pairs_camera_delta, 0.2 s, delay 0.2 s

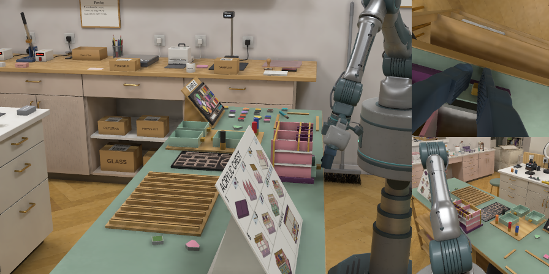R 395 89 1762, -20 92 33, -19 30 -94, 13. Base. Camera 1522, -1 -95 -30

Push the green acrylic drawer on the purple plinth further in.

position x=-14 y=+0 z=+3 rotation rx=+0.0 ry=+0.0 rz=+0.2 | base forward=+0 left=+0 turn_left=+0.0
